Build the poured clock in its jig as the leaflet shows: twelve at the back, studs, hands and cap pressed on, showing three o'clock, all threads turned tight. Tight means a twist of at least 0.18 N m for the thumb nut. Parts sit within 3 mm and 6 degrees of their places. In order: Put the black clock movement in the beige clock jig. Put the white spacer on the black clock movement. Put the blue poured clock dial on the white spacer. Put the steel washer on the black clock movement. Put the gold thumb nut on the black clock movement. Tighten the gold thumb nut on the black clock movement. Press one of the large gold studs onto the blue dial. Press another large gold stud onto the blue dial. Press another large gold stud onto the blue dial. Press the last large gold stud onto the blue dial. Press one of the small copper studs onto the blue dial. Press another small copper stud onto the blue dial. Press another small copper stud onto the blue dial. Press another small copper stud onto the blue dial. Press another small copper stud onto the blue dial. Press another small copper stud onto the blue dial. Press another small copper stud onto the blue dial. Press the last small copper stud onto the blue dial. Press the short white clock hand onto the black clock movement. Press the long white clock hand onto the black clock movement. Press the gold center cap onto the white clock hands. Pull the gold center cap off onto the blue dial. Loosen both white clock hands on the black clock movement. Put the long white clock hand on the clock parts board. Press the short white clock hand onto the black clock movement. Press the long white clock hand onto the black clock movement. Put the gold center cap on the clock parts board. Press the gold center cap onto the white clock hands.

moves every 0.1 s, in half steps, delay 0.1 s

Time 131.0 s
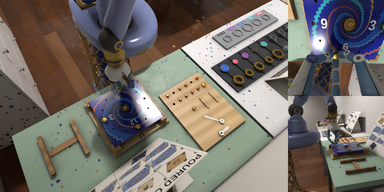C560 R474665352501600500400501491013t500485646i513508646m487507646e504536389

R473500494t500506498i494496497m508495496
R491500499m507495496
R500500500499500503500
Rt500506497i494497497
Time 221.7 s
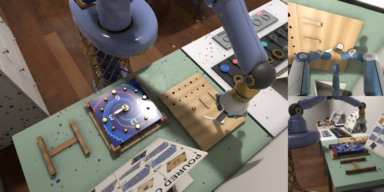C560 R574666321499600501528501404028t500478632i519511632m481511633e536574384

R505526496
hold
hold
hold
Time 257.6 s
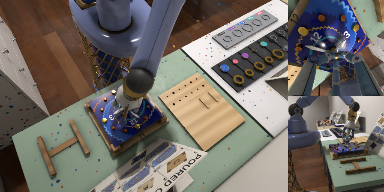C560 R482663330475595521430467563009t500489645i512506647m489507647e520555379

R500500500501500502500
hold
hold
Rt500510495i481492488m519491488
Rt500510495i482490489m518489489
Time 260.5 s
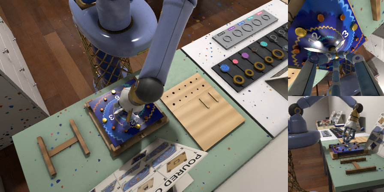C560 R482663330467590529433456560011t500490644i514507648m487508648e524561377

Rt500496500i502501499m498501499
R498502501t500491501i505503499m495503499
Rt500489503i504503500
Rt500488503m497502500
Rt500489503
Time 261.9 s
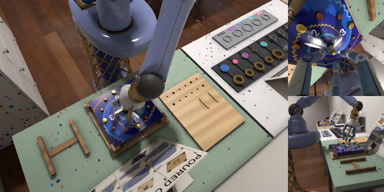C560 R482659330466590528432456558032t500470649i518510647m482511647e523559379

R501496504498442501500t500510497
R501498504497440499500
R501498502499438498500t500504499
R501496502499438498500
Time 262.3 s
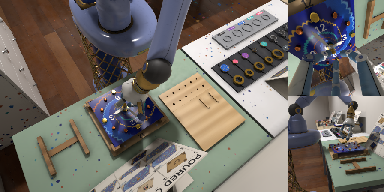C560 R482658331458590512414457526027t500478647i518511647m482511647e524553386

R499496504500438500500
R499498504500438500500
R499498503499438498500
R497498503499440498500
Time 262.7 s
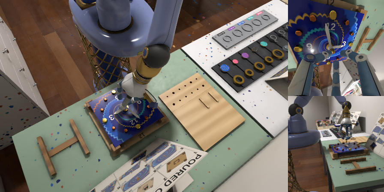C560 R482657330459591489412458478026t500480647i518511647m482511647e521545394

R497498503499438498500
R497498503500438500500
R497498503500438500500
R495498504502438499500
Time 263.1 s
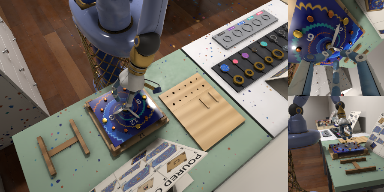C560 R481657331469591472432458440026t500480647i518511647m482511647e513537397

R495498504502440499500
R494498502501438497500
R496500501501438497500
R494500502502438499500
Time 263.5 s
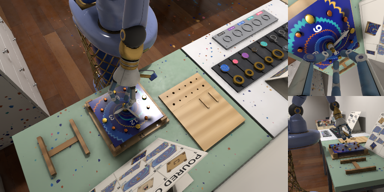C560 R481657331485591462467460415026t500480647i518511647m482511647e500530396

R496498501502440499500
R496498501502440499500
R494500502502440499500
R496502501502444499500
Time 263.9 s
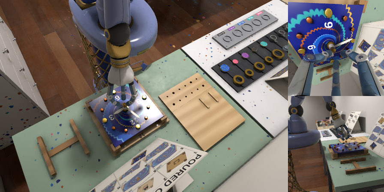C560 R481657331503592461509461408026t500480647i518511647m482511647e482527392

R496502501501452497500
R496502501503460497500
R496504501504462499500
R495504497502460499500
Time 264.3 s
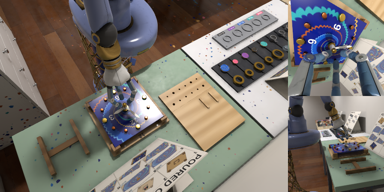C560 R481657332516593466540462417026t500480647i518511647m482511647e461527390

R497502497500456500500
R497498497499458498500
R497498499501464497500
R497500499501476497500
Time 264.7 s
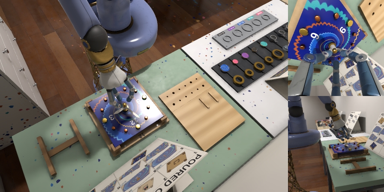C560 R480657332526593473564463433026t500480647i518511647m482511647e435535389

R500500500500490500500
Re491506499
R503500501500500500500
hold
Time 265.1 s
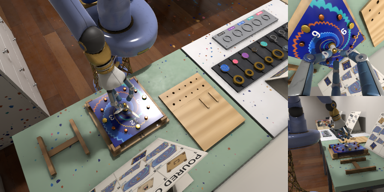C560 R480657332527593475569463438026t500480647i518511647m482511647e426540389

R500500500
hold
hold
R502508499499500498500
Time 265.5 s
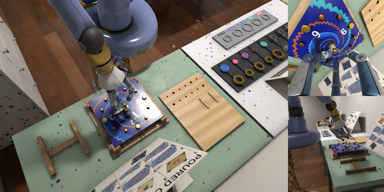C560 R480657332528593475569463438026t500480647i518511647m482511647e425541389

R504518499499498498500
R504524501497498499500
R503526501
R501522502
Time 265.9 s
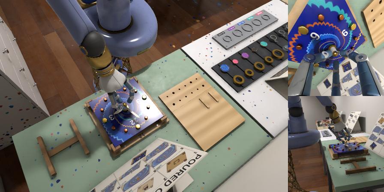C560 R481661332529592474569461439026t500480647i518511647m482511647e427541386

R500516500
hold
R500500500500500500500
hold
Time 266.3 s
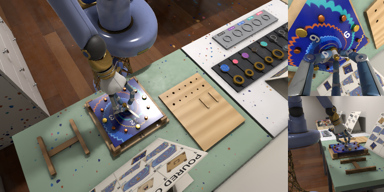C560 R481665332529592474569461439026t500480647i518511647m482511647e431541383

hold
hold
Rt500506500i496497500m504497500
hold
Rt500506500i495497500m504497500
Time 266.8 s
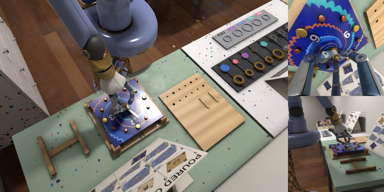C560 R481664332529592474569461439024t500481647i518510647m482510647e431541383

Rt500506500i495497500m505497500
Rt500501499i495498500
Rt500500499i497499500m501500500
Rt500508496i491495495m508495495
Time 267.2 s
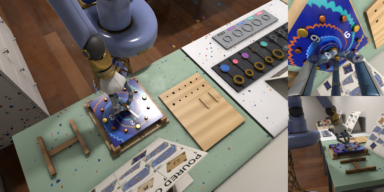C560 R481664332529592474569461439014t500485647i513507648m486508648e431541383

Rt500517491i481489487m519489487
Rt500525486i472484478m528484478
Rt500525485i470484476m530483476
Rt500523486i470484476m530486477
Rt500521487
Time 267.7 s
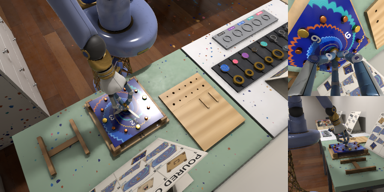C560 R481665332529592474569461439007t500491645i511504646m488503645e431541383

Ri471487477m530489478
Rt500520488
hold
Rt500519488i470489477m531489477
hold
Ri469490477m532490477
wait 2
R505500494499500498500
R505500494497500497500t500517489i468490476
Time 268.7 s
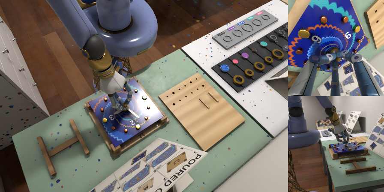C560 R481665332529592474569461439005t500492644i511503645m488504645e430541383

R506500494
R508500493497498497500t500517490m533490476
R508500491497498497500i467491475m532491477
hold
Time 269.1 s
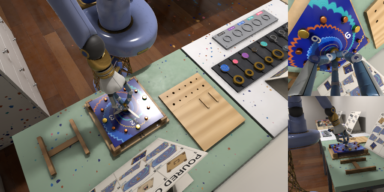C560 R481665332531591473568459440006t500492644i511502645m488503645e431540383

R508500491497500499500t500517490i467492476m533491476
Ri467491475m532491477
hold
hold
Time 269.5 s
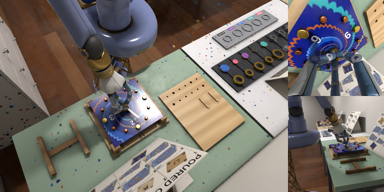C560 R481665332532591472568458440006t500491645i511502645m488503645e433540383

hold
Rt500516491i466492475m533492477
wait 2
R505500494
R499500498t500512494i474491482m525490484
Rt500504498i490498495m510498495
R501500497t500499500i501500500m500499500
Rt500498500m499501500
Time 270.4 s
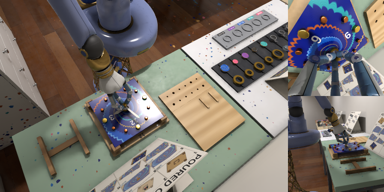C560 R480665332532591472568458440006t500491645i511503645m488503645e432539383

Rt500498500i501501500m499501500
Rt500498500i501501500m498502500
Rt500493500i504504500m495504500
Rt500491500i505507500m495506500
Rt500492501i505508501m497505501
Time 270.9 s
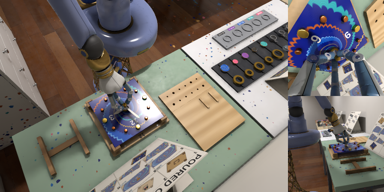C560 R481665332532591472568457440014t500487646i515503646m484505646e433539383

Rt500496501i502505501m500503501
Rt500499501i500502501
Ri499500500
hold
R502498499504500505500
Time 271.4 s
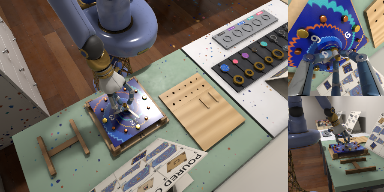C560 R481665332532591472568457440025t500479647i518511647m482510647e433539383

R502498499509500510500
R503498497516500516500
R505496494519500521500
R507496496520500523500
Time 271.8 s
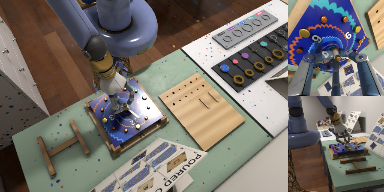C560 R481665332525594478571466438025t500479647i518510646m482510647e429542382

R507496496521500525500
R507494496522500524500
R507496496522500524500
R505498496517500520500e524516469
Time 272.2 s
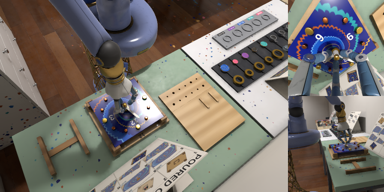C560 R481664331510599491575486435025t500480647i518510646m482510647e434545375

R503498497511500513500
hold
hold
hold
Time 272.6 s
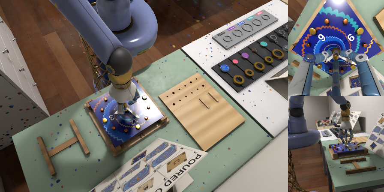C560 R482663331498600502575503434025t500480647i518510646m482510647e438547370

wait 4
R500500500
R500502500t500503500i498499500m502499500
Rt500505500i496498500m504498500
Rt500505500i496498500m504498500
Rt500505500i496498500m504498500
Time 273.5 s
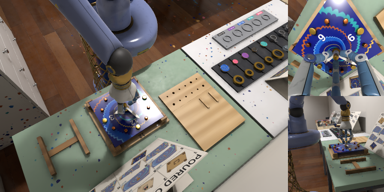C560 R482664331498600502575503434021t500482647i517510646m484509647e438547370

Rt500505500i496498500m504498500
Rt500505500i496498500m504498500
Rt500500499i496497500m501500500
Rt500502499i499499499m502499499
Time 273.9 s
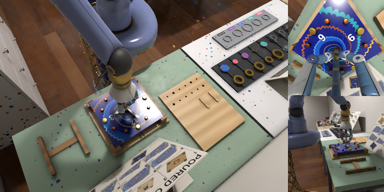C560 R482664331498600502575503434012t500487647i512507647m487507647e438547370

Rt500512494i487492492m514491491
Rt500522488i477487483m525485482
hold
hold
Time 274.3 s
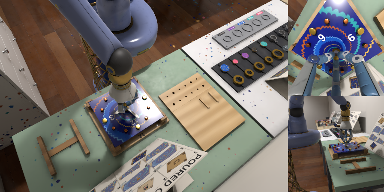C560 R482664331498600502575503434008t500488646i510506646m489507646e438548370

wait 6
R500496500
hold
R500496500
hold
hold
R500498500497500497500t500521487i476486482m525483481
R498498501494500494500t500523486i474486481m526482479
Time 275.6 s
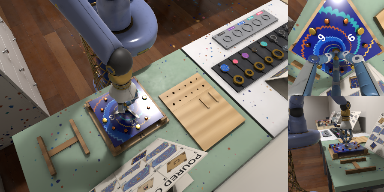C560 R482664331498600502575503434008t500488646i510506646m489507646e438547370

R499498503493500492500i474485480m527482479
R499498503493500492500m527482478
R499498503491500492500
R500496500491500490500i474487480
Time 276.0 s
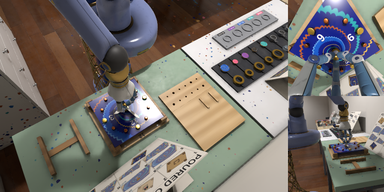C560 R482664331503600497575496434008t500489646i510505645m489507646e436546373

R498498501493500490500
R498498501493500492500
Ri473487480
Rm528481476
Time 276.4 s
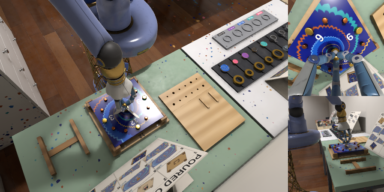C560 R481664331509599492575488435008t500490646i510505645m488507647e433545376

R502498499499500498500t500523485i472486478m530480474
Rt500526483i469484474m533479470
Rt500528480i466482470m536477465
Rt500529479i465481468m537477463
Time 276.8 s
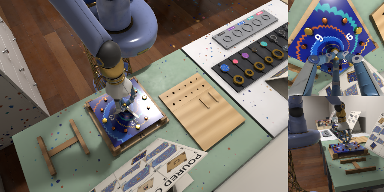C560 R481664331510599491575486435008t500490646i510506645m488507647e433545376

hold
Ri465482468
hold
hold
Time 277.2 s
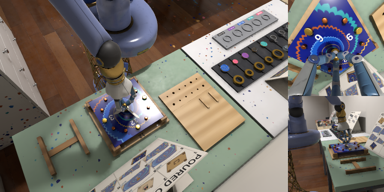C560 R481664331510599491575486435007t500490645i509506645m488507647e433545376

R499498498494500495500
R499498498491500492500
R499498498491500490500t500528481m538477462
R499498498491500490500
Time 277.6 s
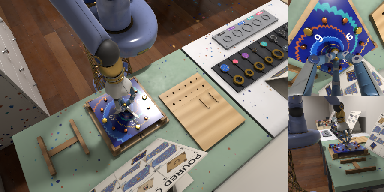C560 R481664331513598488574483435007t500491645i509506645m488507647e433544377

R499498498491500490500
R499500498493500490500
hold
R499502498497500497500t499527481i474475472m541489464
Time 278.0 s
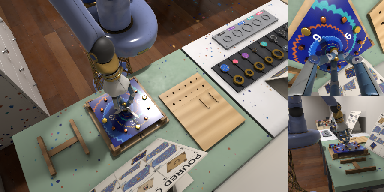C560 R481664331519597483573474437007t500491645i503511643m487498645e431543380

Rt500524482i493478487m530502480
Rt500520484i501484496
hold
Rt500490505i524497518m501520510
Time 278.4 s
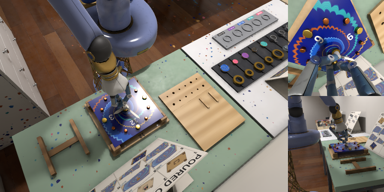C560 R480664332520596482572473436011t500498642i481505628m494482637e430542381

Rm503520509
Rt500495504m504520507
Rt500518493i503488498m518504492
Rt500529484i483482480m532495476
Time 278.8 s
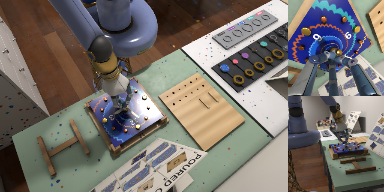C560 R481663332520596482573473437004t500489646i495506643m491491645e430542381

Rt500534476i476477468m539490464
Ri478480471
Ri481481475
Rt500525480i488485483m537499471
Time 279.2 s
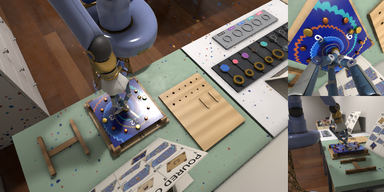C560 R480664333520596482572474436005t500499644i487501635m492484641e430542381

Rm534501474
Rm534501473
R515500487t500519485i490487486m533500474
R515498487t500505495i502495498m521506487
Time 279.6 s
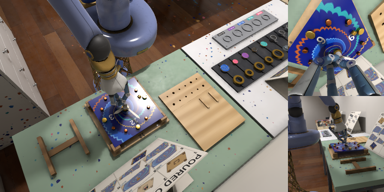C560 R479664333520596482572474436007t500502642i486501634m493483641e430542382

R513496488t500488502i522506510m500518500
Rt500479504i532512513m488524505
R510500493t500480504i531512513m488523505
R504498499t500487503i523508509m492515504
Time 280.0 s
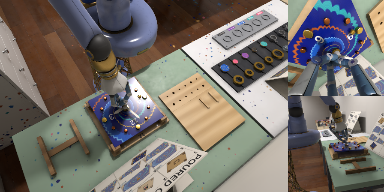C560 R481663332520596482573473437003t500492644i496505639m487492642e430542382

R500494500500500500500t500496500i510502502m496508501e492502502
R501486497503500503500m500505501e490502503
R503482497507500508500t500499500i501499500
R503484497512500513500i500499500
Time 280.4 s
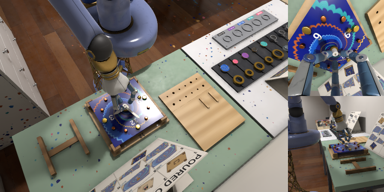C560 R481661331519597482573474437026t500481646i519512647m481509646e429542382

R505486496516500518500m501500500
R505486496519500519500m501500500
R505486496516500518500
R504490499513500515500
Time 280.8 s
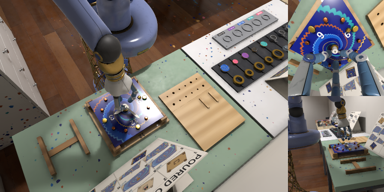C560 R482658331508599493575490435026t500479647i519511647m481510646e433543378

R502494499507500510500
hold
hold
hold
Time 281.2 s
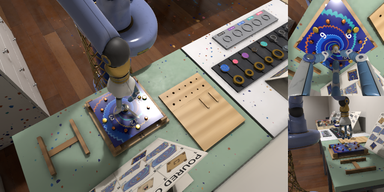C560 R482657331500600500575500434026t500479647i519511647m482510647e436543375

hold
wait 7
R512502490
R526504477
R545506463502500499500
